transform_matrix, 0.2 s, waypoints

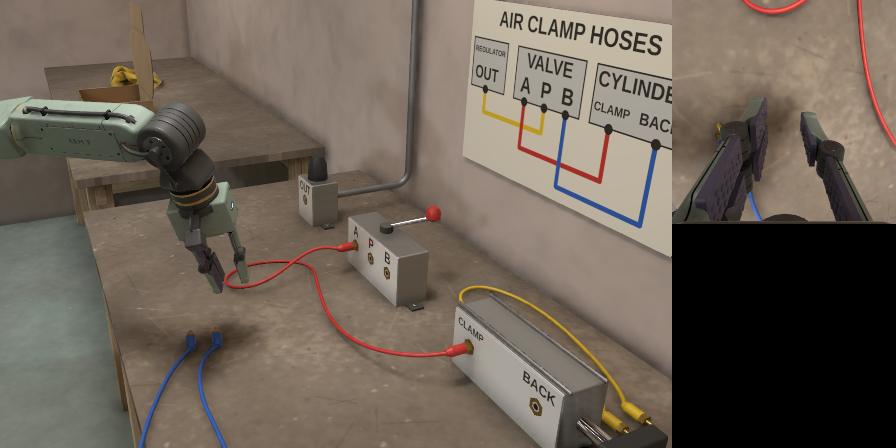R 597 139 104, 29 13 -95, 88 -43 21, 29. Base. Camera 371 -741 579, 38 83 -40, 91 -42 0
matrix: 0.382 0.878 0.289 0.597 0.892 -0.432 0.134 0.139 0.243 0.207 -0.948 0.104; gripper: 0.029
base: 0.000 0.000 0.000

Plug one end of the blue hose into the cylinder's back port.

matrix: 0.220 0.961 0.169 0.556 0.965 -0.240 0.110 0.119 0.146 0.139 -0.980 0.091
base: 0.001 0.000 0.000
